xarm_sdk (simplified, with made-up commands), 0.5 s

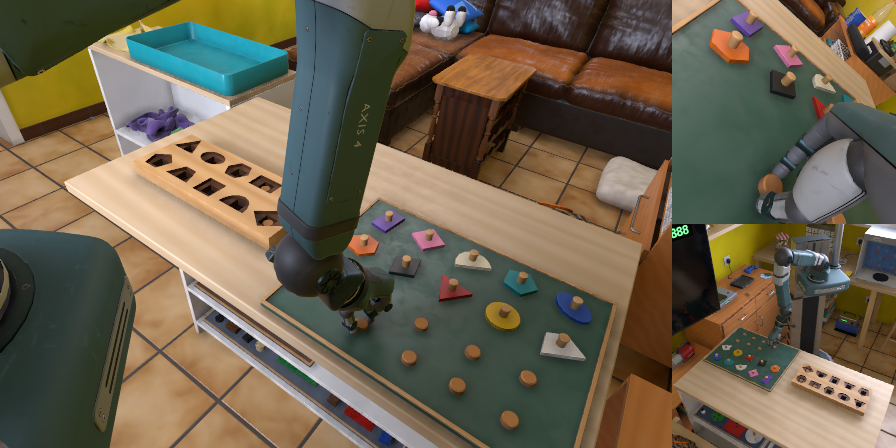R 253 -355 24, 0 0 -100, 44 -90 0, 9, tips 15 29 125, 15 62 127, 7 44 74. Base. Camera -133 -208 559, 74 -18 -64, -20 -98 5
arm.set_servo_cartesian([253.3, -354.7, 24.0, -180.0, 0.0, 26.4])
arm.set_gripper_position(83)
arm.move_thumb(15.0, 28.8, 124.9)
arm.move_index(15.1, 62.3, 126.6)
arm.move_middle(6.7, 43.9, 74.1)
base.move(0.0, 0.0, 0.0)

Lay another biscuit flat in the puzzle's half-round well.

arm.set_servo_cartesian([260.9, -348.8, 49.9, -179.8, 0.0, 27.9])
arm.set_gripper_position(53)
arm.move_thumb(15.0, 30.8, 123.9)
arm.move_index(16.0, 58.7, 124.6)
arm.move_middle(6.7, 44.0, 70.7)
base.move(0.2, 0.0, 0.0)
